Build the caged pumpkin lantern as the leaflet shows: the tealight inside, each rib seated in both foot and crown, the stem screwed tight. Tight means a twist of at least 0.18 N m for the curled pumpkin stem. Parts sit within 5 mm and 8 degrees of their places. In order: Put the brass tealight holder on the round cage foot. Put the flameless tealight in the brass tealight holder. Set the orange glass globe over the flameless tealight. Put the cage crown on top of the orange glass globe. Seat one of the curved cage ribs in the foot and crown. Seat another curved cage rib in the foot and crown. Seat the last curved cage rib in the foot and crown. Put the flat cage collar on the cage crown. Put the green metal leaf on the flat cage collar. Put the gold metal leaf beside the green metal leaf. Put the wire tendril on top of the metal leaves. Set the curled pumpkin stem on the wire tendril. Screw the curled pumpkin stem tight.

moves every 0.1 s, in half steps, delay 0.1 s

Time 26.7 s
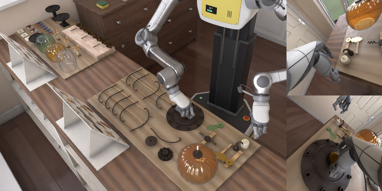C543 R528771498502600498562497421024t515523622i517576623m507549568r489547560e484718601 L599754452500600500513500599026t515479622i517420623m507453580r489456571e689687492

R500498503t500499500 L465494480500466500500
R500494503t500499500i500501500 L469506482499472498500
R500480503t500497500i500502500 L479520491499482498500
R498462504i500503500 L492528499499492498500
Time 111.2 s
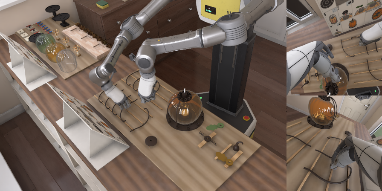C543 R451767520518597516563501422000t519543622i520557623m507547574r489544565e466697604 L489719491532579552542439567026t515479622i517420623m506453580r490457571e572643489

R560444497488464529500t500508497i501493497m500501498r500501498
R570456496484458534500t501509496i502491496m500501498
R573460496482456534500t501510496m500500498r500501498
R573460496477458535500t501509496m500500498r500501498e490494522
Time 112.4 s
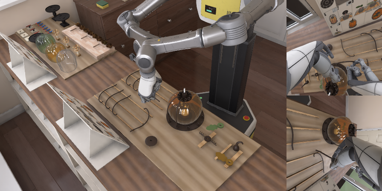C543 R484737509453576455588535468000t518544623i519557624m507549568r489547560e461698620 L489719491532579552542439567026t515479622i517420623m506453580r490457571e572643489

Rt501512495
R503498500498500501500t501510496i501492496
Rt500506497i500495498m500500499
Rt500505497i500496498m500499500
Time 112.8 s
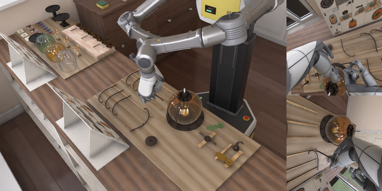C543 R485735507451570448587537469000t519544623i520557624m507549568r489547560e462699620 L489719491532579552542439567026t515479622i517420623m506453580r490457571e572643489

Rm500500501r500499501 L504500502501500502500t501496500i500503500
R501498502500498497500 L505504503501502504500t501493500i500506500
R500500500499496493500m500500501 L506510508499504508500t502490500i501509500
R502498499499494490500 L509514511498506510500t502489500i501511500
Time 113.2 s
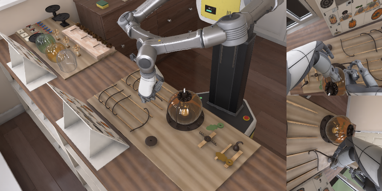C543 R485735507452571448588537470000t518543622i519557624m507548568r489546561e462699621 L489720491531579552543439567021t515476622i517423623m506453580r490457571e573643488

R503498500502492490500 L512518511501506510500t500499500i500502500e514506488
R503496500501494492500 L512520511501506510500t500495499i501505498m500500498r500500498
R502496499499496493500 L510518512501504507500t500499500i500501500m500500501r499500500
L510518515t500499500i500501500
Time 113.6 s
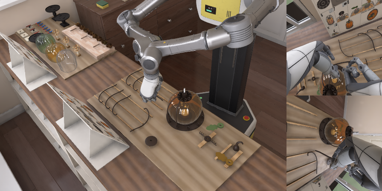C543 R485735507460574446592531474000t518543622i519557624m507548569r489546561e461697621 L490724494528582551550443565011t517469622i518430623m506453580r490457571e577644485

R501498502 L510516515t500496499i500504499m500500499r500500499
L508512509t500499501i500502501m500499500r500500501
L507506505t500499500i500501500
L505502503t500495499i501504499m500500499r500499499
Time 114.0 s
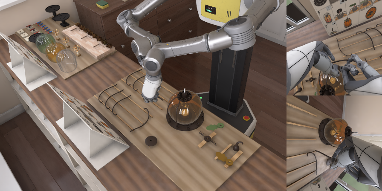C543 R485735507462575446592529475000t518543622i519557624m507548569r489546561e460697622 L491728496527582551551443564005t517465621i518433623m506453579r489457570e578646484

Lt500499500i500501500m500500501r500499500
Lt500496499i500504499m500500499r500500499
Lt499503501i499499501m500500502r500501501
hold
Rt500506497i501497499m500500501r500500501 Lr500500501
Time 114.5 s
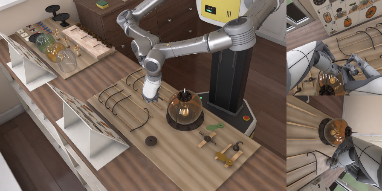C543 R485735507462575446592529475000t518543622i519557624m507548569r489546561e460697622 L492728496527582551551443564003t517463622i518434623m507453579r489457571e579646484

R503500500
Rt500506497
Rt500506497
Rt500506498i500496498
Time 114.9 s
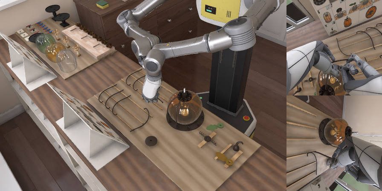C543 R485735507462575446592529475000t519544622i520558625m507548570r489546562e461697622 L492728496527582551551443564005t517465622i518433624m507453580r489457571e579646484

Rt500505498
Rt500505498i501495497 Lt500498500i500502500
Rt500504498i501494497 L503502500t501495500i501505500
Rt500504498 L503506500
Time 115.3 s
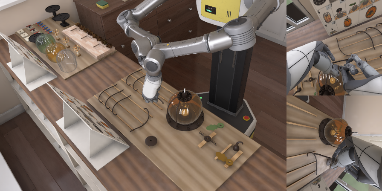C543 R485735507462575446592529475000t519544622i520559625m507548570r489546562e461697622 L492728496527582551551443564005t517464622i518434624m507453580r489457571e579646484

Rt500504499 L503506500t501495500i501505500
Rt500505499 L503502500t501495500i500505500
Rt500505499 Lt501495500i500505500
Rt499505498 Lt501495500i500505500
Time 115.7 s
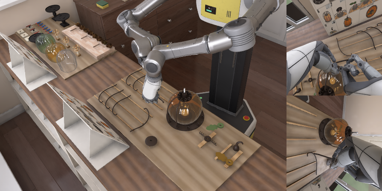C543 R485735507462575446592529475000t519544622i519558625m507548570r489546562e461697622 L492730496527582551551443564000t518458622i519440624m507453580r489457571e578647484

Rt499504498 Lt500499500i500502499
Rt499504498 Lt500496498i501505497m500500498r500500498
Rt499504498 Lt500496498m500500497r500500497
Rt499504499 Lt500493497i501507497m500500496r500500497
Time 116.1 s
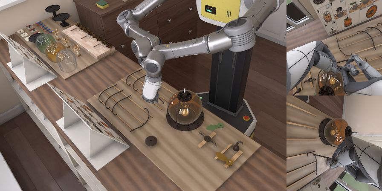C543 R485735507462575446592529475000t519544622i519558625m507548570r489546562e461697622 L492730496527582551551443564000t518457622i519442624m507453579r489456570e578647484

Rt499504499 Lt501492497r500503499
Rt499505498 Lr500503499
Rt499505498
Rt499504498 Lr500503499
Rt499504498
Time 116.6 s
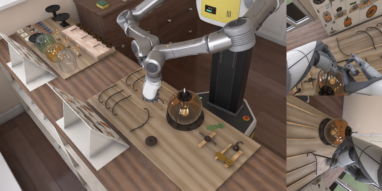C543 R485735507462575446592529475000t519544622i519558625m507548570r489546562e461697622 L492730496527582551551443564000t519456622i519442624m507453576r489459568e578647484

Rt499504498
Rt499505498i501494496
Rt499505498
Rt499505498i501493496m500500499r500500499
Rt499505499
Rt499505499
Rt499505499
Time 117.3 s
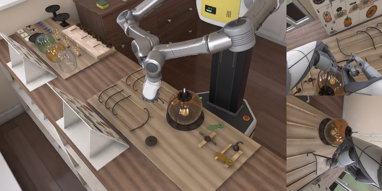C543 R485735507462575446592529475000t519544622i519559625m507548569r489546561e461697622 L492730496527582551551443564000t519456622i519442624m507453576r489462568e578647484

Rt499504499
Rt499504499 Lt501494498i501505498r500501501
Rt499504499 Lt500498499i500502499r500501500
Rt499504499 Lt500501500i500499500r500499500
Rt499504499 Lr500499499
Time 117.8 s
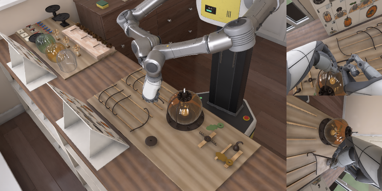C543 R485735507462575446592529475000t519544622i519559625m507548569r489546561e461697622 L492730496527582551551443564000t518456623i519442624m507453576r489463568e578647484

Rt498504499 Lt500501500i500498500
Rt498504499 Lt500502500i500498500r500500501
Rt498504499 Lt499504500i499496500r500500501
Rt498504499 Lt499508500i499493500m500500502r500498502
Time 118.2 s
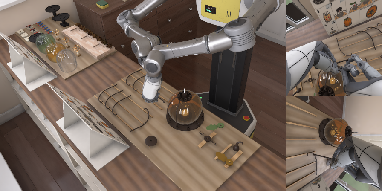C543 R485735507462575446592529475000t519544622i519559625m507548569r489546561e461697622 L492730496527582551551443564000t518458623i519440624m507453576r489461568e578647484

Rt498504499 Lr500497502
Rt498504498 Lm500500502r500496502
Rt498504498 Lt500501500m500500502r500497502
Rt498505498m500500501r500500501 Lm500500502
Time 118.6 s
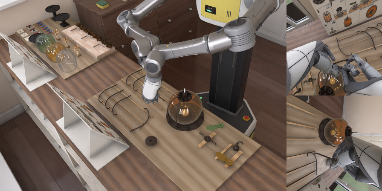C543 R485735507462575446592529475000t518544622i519558625m507548569r489546561e461697622 L492730496527582551551443564005t517465623i519434624m507453578r489458570e578647484

Rt498505498
Rt498505498
Rt498505498
Rt498505498
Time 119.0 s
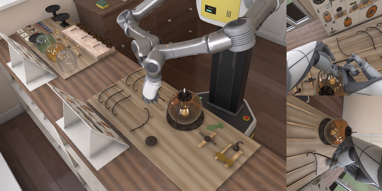C543 R485735507462575446592529475000t518543622i519558624m507548569r489546562e461697622 L492730496527582551551443564005t517465623i518433624m507454580r489457571e578647484

Rt498505498
Rt498505498 Lt500498500i500502500
Rt498505498 L505500503t501495500i501505500
Rt498505498 L507500505t501495500
Rt498505498 L507500505t501494500i501506500
Rt498505498 Lt501494500i500505500
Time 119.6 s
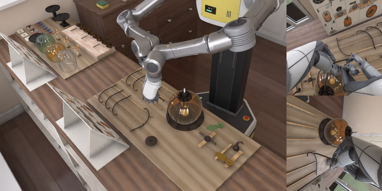C543 R485735507462575446592529475000t518543622i519558624m507548569r489546562e461697622 L492730497527582551551443564000t518461623i519437624m507454580r489457571e579647484

Rt498505498 Lt501495500i500505500
Rt498505498 Lt500499499i500502499
Rt498505498 L503498500t500495498i501506497m500499499r500500499
Rt498505498 Lt501491496i502509494m500500497r500500497
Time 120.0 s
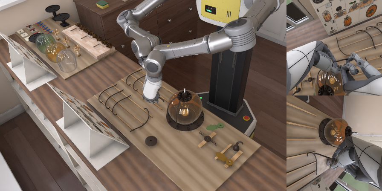C543 R485735507462575446592529475000t518543622i519558624m507548569r489546562e461697622 L492730497527582551551443564000t518458623i519440625m507454580r489457571e579647484

Rt498505498 Lt501489495i502511494m500500496
Rt498505498 Lt501490495r500500497
Rt498505498 Lt501490496m500500497r500500497
Rt498505498 Lt500492497m500500497r500500497
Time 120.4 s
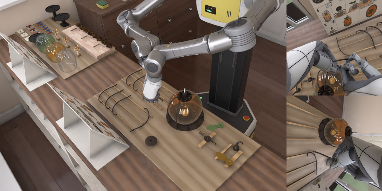C543 R485735507462575446592529475000t518543622i519558624m507548569r489546562e461697622 L492730497527582551551443564000t519454621i520445622m507453576r489457568e579647484

Rt498505498 Lt500496499i501504498m500500497r500500497
Rt498505498 Lt500498500i500502499m500500497r500499497
Rt498505498 Lm500500497r500499497
Rt498505498 Lt500497499
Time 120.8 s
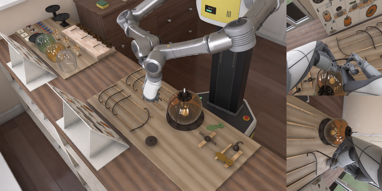C543 R485735507462575446592529474000t518543622i519558624m507548569r489546562e461697622 L492730497527582551551443564000t519455621i520443623m507453572r489457564e579647484

Rt498505498 Lt500501500i500499500m500500501r500500501
Rt498505498 Lt499506500i499494500m500500502r500501506
Rt498505498 Lt499510501i499491501m500500508r500500507
Rt498505498 Lr500501506
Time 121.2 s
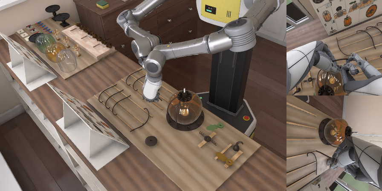C543 R485735507462575446592529474000t518543622i519558624m507548569r489546562e461697622 L492730497527582551551443564000t519456621i520442623m507453572r489456565e579647484

Rt498505498 Li499495501r500500504
Rt498505498 Lm500500502r500500502
Rt498505498 Lm499500502
Rt498505498
